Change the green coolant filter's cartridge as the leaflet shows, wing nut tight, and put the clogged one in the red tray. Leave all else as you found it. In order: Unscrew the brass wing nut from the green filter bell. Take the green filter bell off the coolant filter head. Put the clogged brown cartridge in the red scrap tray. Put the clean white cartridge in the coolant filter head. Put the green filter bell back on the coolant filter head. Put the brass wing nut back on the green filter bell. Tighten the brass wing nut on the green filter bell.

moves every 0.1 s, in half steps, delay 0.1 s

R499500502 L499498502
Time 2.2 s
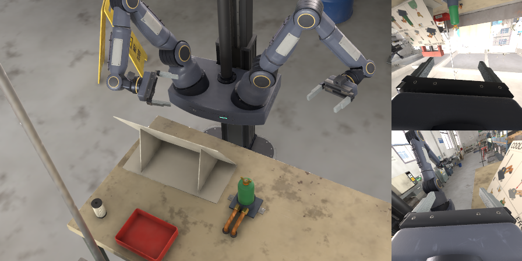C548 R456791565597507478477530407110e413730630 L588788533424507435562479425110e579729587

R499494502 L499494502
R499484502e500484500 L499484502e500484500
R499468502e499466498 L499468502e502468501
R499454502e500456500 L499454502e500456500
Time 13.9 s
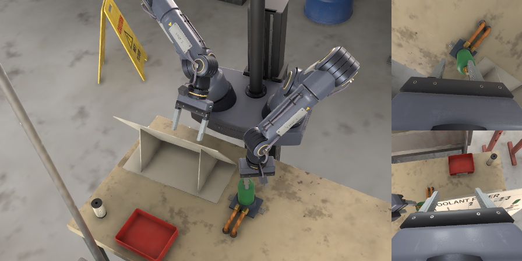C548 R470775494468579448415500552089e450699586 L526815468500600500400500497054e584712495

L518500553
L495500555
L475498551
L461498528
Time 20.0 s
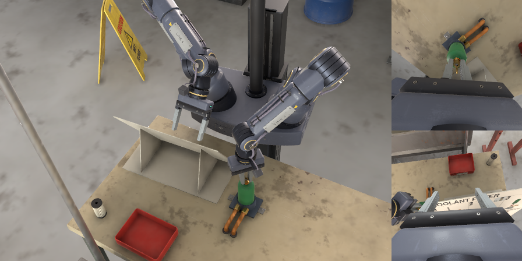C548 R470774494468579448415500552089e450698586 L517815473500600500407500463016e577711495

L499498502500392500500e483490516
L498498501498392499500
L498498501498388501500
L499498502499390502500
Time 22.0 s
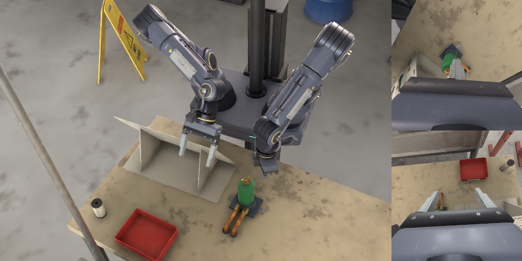C548 R477780468471581449413500550089e446706557 L535806469499600500519500402000e583702511

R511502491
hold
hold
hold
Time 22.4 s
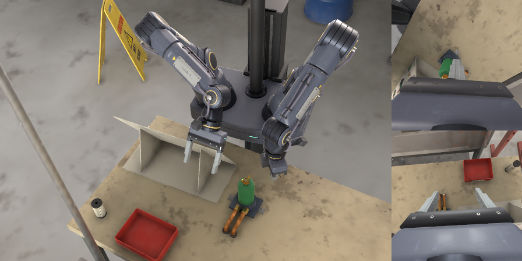C548 R480781465471581449413500549089e448708550 L539806468500600500518500402000e586701513

R489496509 L482500505500498500540
R477490521 L459498511500498500540
R462486533 L433498516500496500540
R454482539 L418500518500496500540
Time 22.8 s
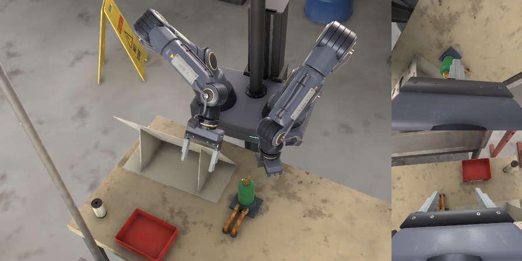C548 R477780467471581449413500549089e447707553 L534806469500600500519500402000e584702511

R451482542 L417504520500494500540
R456484537 L431508518499496502530
R467488530 L457520511499498502500
R475492522 L482532505
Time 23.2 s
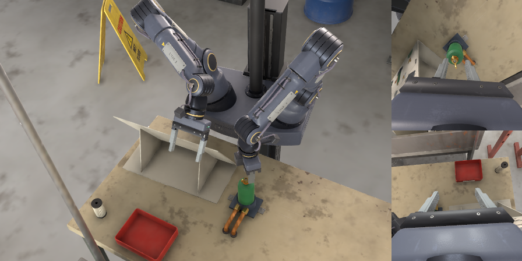C548 R467776475471581449413500549089e444704566 L518807473500600500522500402042e574703507

R488496513 L496538501
L499534502
L501520502
hold
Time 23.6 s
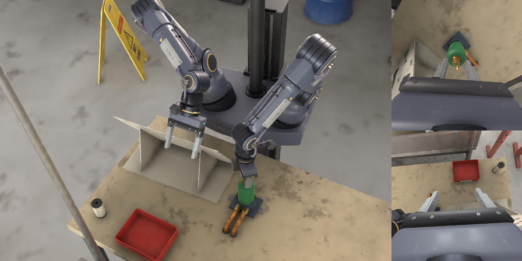C548 R465776477471581449413500549089e444703571 L517815473500600500522500402042e569705503

hold
L501498502498500499460
L501500502500500500460
L501500502500500500460
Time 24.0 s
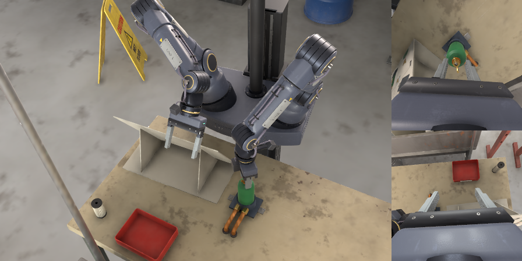C548 R465776477471581449413500549089e444703570 L517815473500600500522500402042e569705503

hold
hold
L500498500500500500469
hold
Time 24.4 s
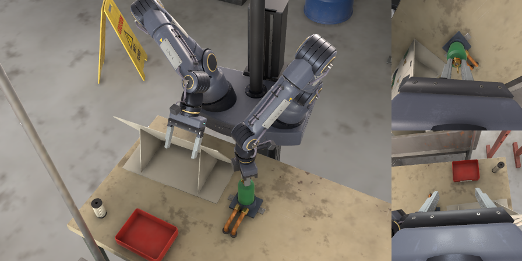C548 R465776477471581449413500549089e444703570 L517815473500600500522500402021e569705503

hold
L502498501
L502492501
L502486501
hold
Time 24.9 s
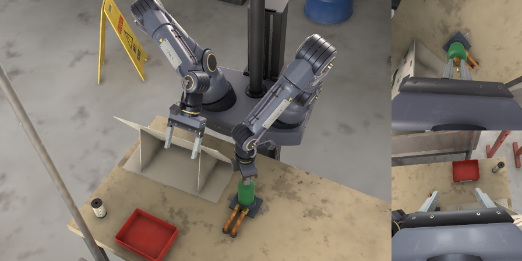C548 R465776476471581449413500549089e444703570 L517815473500600501522501402016e569706503

hold
R501498502
hold
hold
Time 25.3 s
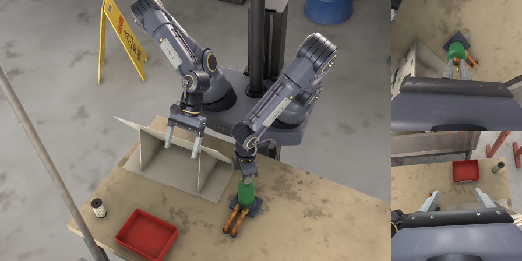C548 R465776477471581449413500549089e444703570 L517813473500600500522500402015e570705504

hold
L500488500
L502476501
L502468501
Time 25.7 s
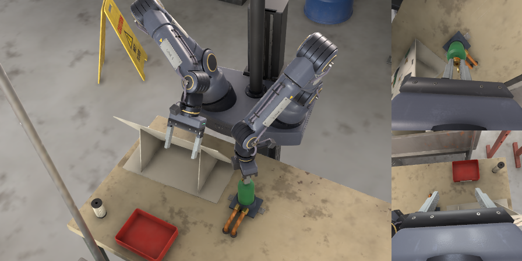C548 R465776476471581449413500549089e444703570 L517812473500600500522500402015e570705504

R502498501 L508470500
R510502486 L531478494500502500500
R521506471 L557488489500504500500
R537512452502498499500 L584492484500506500500
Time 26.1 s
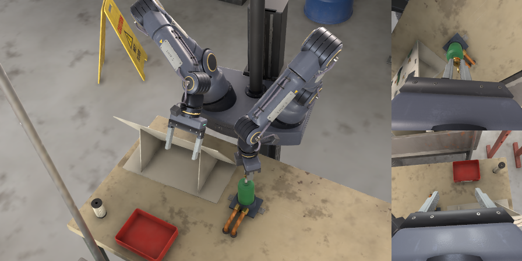C548 R466776474471581449413500549089e444703569 L521807472500600500521500402015e573703507

R550518441 L597494480500506500500
R569524441502498499500 L606496478500508500500
R581530450502496499500 L605498480501508498500
R589534473502496499500 L603500482501508498500
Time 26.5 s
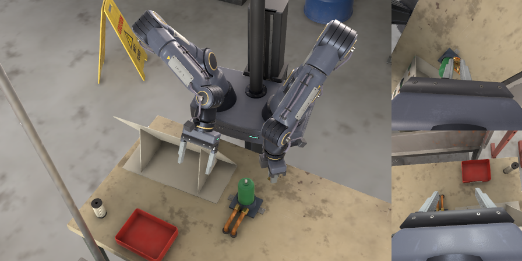C548 R478781462473583451412500548089e446708553 L541806467499600500516500401015e585701512

R593536495502498499500e538522438 L601500481501508498500
R596536519502498499500e541516451 L595502481500506500500
R593536533e541510464 L582502484498506499500
R590536542501498498500 L562500488
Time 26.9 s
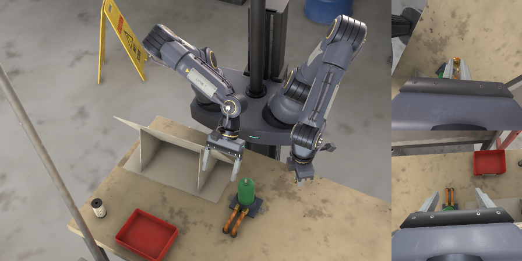C548 R497789462474584452411499546089e455713539 L562806463499600500511501401015e592701517

R584536543501498498500 L541500493
R569544536502498499500 L521500498501502498500
R549552526
R529560516 L498498501
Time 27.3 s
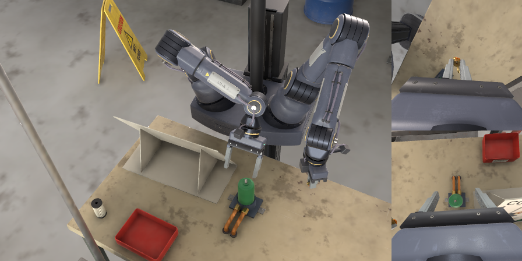C548 R513798470475585453411499545089e465714533 L570807462500600500509500400015e594701519

R512562508
R504562501
R498564499
R496566499e505534468
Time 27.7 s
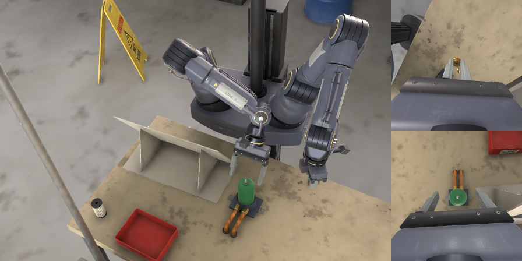C548 R516811471476585453411499545089e470719527 L569807462500600500509500400015e594701519

R496562499
R496562499
R498562499
R498550499
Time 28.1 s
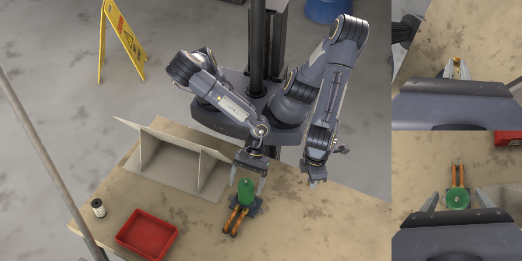C548 R515825470476585453411499545089e472726521 L569807462500600500509500400015e594701519

R498538499
R498518501
hold
hold
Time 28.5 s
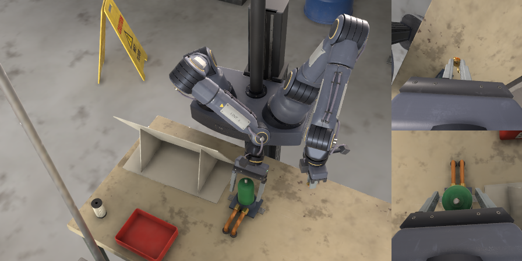C548 R515832469476585453411500545089e475730517 L569807461500600500509500400015e594701519

R499498502500500500460
R499500502500500500460
R499500502500500500460
R499498502500500500460
R499498502500500500460
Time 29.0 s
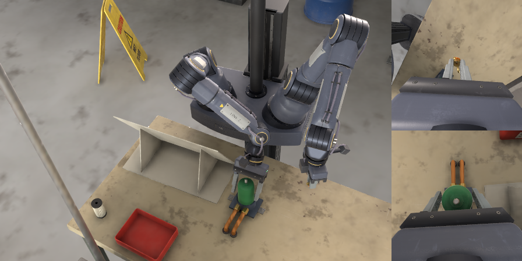C548 R515832469476585453411499545068e475730517 L569807462500600500509500400015e594701519

R499498502498500499490
R499498502498500499490
R499498502500500500490
hold
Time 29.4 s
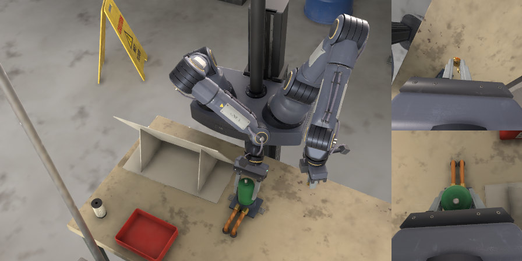C548 R515832469476585453411500545058e475730517 L569807462500600500509500400015e594701519

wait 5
R497498503 L499498504
hold
hold
hold
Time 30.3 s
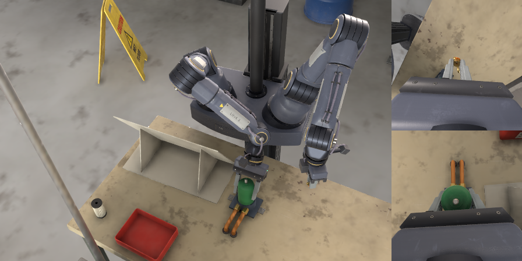C548 R515832469476585453411500545058e474730517 L569807462500600500509500400015e594701519

R499478502
R499458502
R499434504
R499416504e476462533
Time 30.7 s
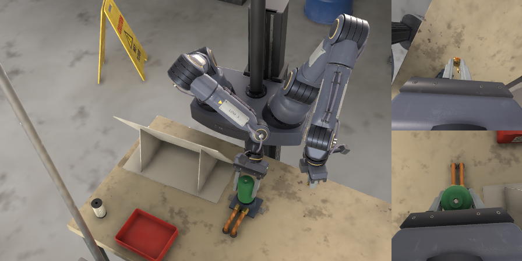C548 R515826469476585453411500545058e474728519 L569807462500600500509500400015e594701519

R499400502e473460538
R499398502
R501392502
R504400507500496500500
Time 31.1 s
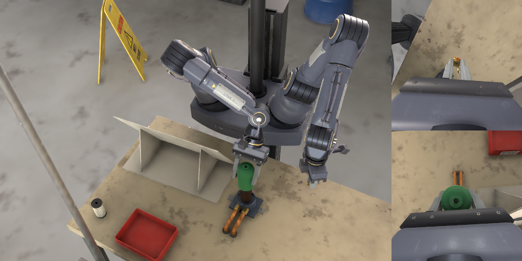C548 R515806469476585453411500545058e469719527 L569807462500600500509500400015e594701519

R516448525500486500500
R529510546500476500500
R536556556500470500500
R536576556500470500500e509516477
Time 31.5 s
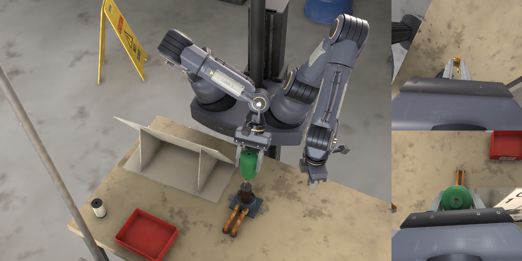C548 R519800475482585450406500534058e467714533 L569807462500600500509500400015e594701519

R535584554500470500500
R533582553501470498500
R534586555501470498500
R534586555500472500500
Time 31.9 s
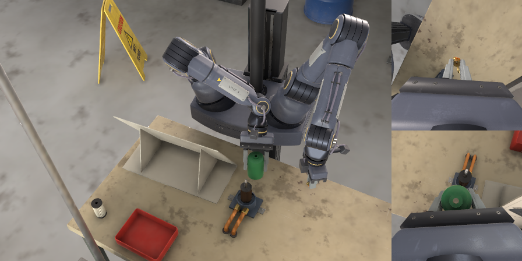C548 R527818486493585448401500513058e470718528 L569807462500600500509500400015e594701519

R529580546500476500500
R521574535500482500500e530550459
R510562522501490498500
R502548509
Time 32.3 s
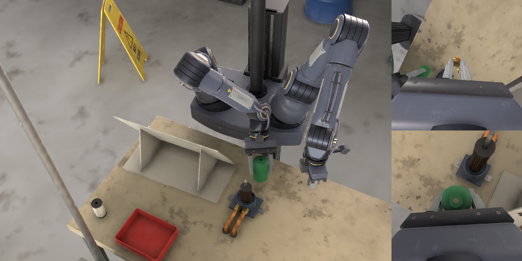C548 R533835494501585447400500497058e478726520 L569807462500600500509500400015e594701519

R499532504
R499524502500500500529
R499510502
hold
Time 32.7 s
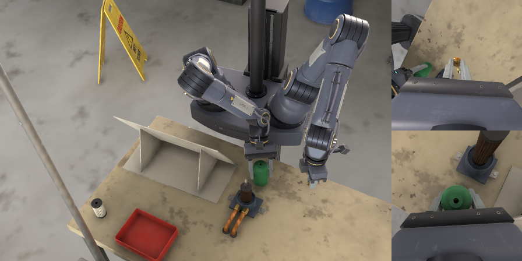C548 R533842495502585447400500496058e481733515 L569807462500600500509500400015e594701519

R498500501
hold
hold
hold
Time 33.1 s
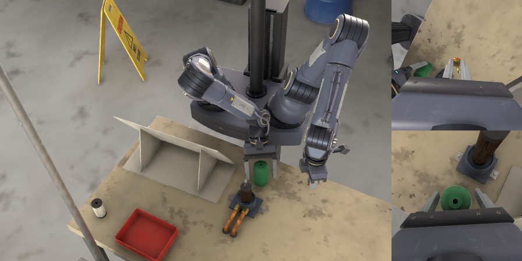C548 R532842495502585448400500496087e481733515 L569807462500600500509500400015e594701519

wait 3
R499478504
R499456504
R499430502
R497414497498506501495
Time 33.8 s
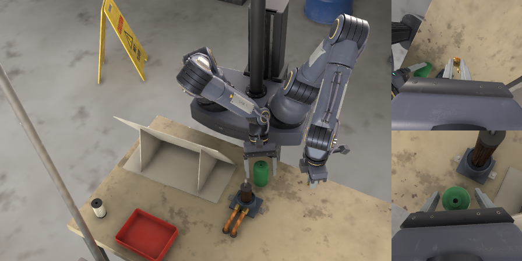C548 R532838495502585448400500497087e480730517 L569807462500600500509500400015e594701519

R485426485498518501500
R476452474498530501491e489480518
R470482467498536501500
R469500464496538501495
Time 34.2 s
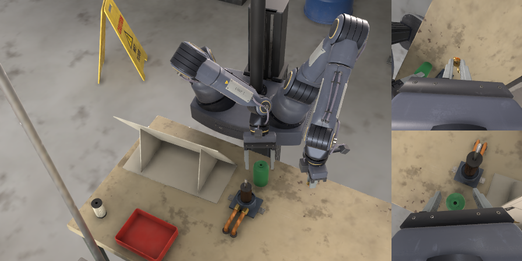C548 R530824492495584447400500508078e476720525 L569807462500600500509500400015e594701519

R468508466496538501500
R468510466496536501500 L499496504
R468518460496530501500
R468528453498522501500
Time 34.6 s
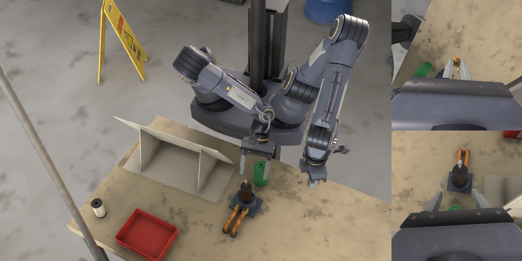C548 R523825484480583448406500535073e478723522 L569807462500600500509500400015e594701519

R468536451498514501500
R470538452498506499497
R477530462
R483524472e488526484
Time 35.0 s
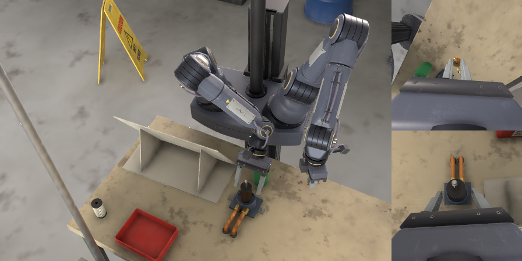C548 R517832473474582449411500545073e478729518 L569807462500600500509500400015e594701519

R490512485
hold
hold
R501498502500500500460
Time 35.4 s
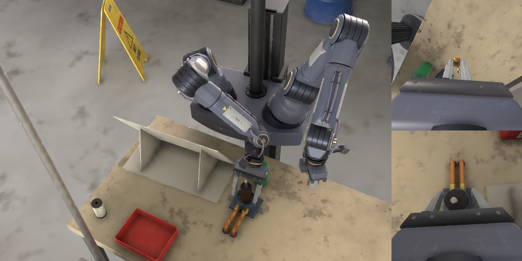C548 R515835469474582449411500545070e477732516 L569807462500600500509500400015e594701519

R499498502500500500460
R499500502500500500460
R499500504500500500460
hold
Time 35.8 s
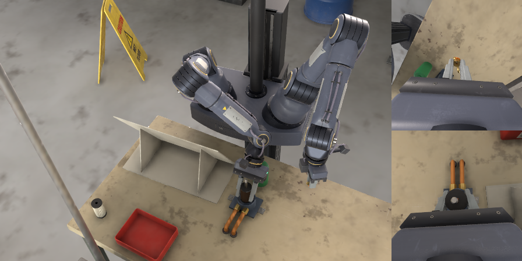C548 R515835469474582449411500545039e477732516 L569807462500600500509500400015e594701519

hold
R499480502
R499456502
R499426502
R499408504
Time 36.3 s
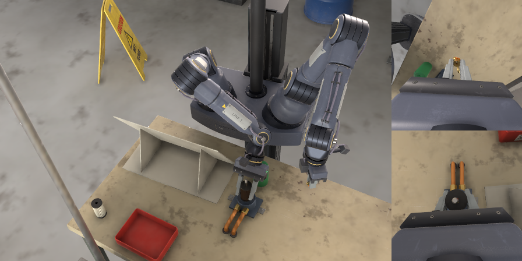C548 R515831469474582450411500545039e476730517 L569807462500600500509500400015e594701519

R499394502e473450542
R499388502e473454544
R496388501e474458547
R488394497e475464545
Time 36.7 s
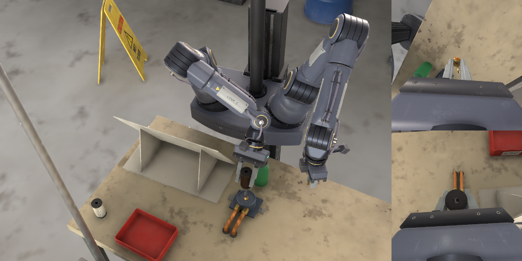C548 R515810469474582449411500545039e471719526 L569807462500600500509500400015e594700519

R464414479500504500500
R434444460500506500500
R415480449500508500500
R406500442498508499500
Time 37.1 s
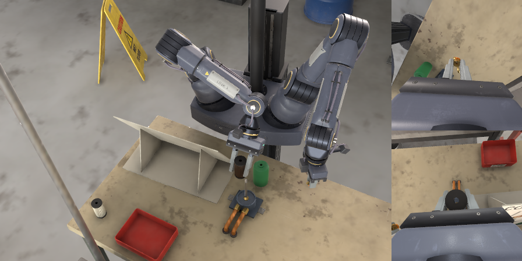C548 R508793465473583450412500547039e464714534 L569807462500600500509500400015e594701519

R406510444498508501500
R401514445498510501500
R402520449498510499500e460526488
R399526454500508500500
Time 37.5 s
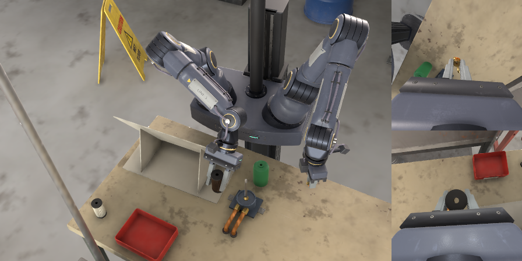C548 R489794452470582452415500553039e456716534 L569807462500600500509500400015e594701519

R398534463500508500500
R400540471498508499500
R402548480498510499500
R404554487500510500500
